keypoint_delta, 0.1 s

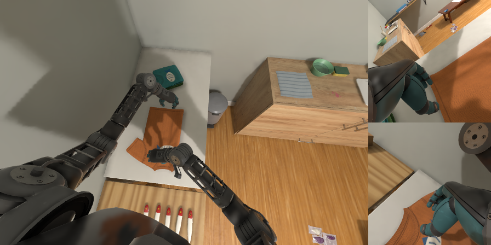R -132 750 77, -8 100 0, -99 -8 10, 43, tips 15 18 125, 21 76 125, 4 76 125, -13 77 122. L -95 749 395, -9 100 0, -99 -9 11, 43, tips 15 -18 124, 21 -76 125, 4 -76 125, -13 -77 121. Base. Camera 834, 0 93 36, 100 0 0

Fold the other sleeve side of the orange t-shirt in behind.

R471508505505498500513502500t500500500m500500500r500501500 L470508502509502499509498501t500500500i500500500m500500500r500500500 B500500500
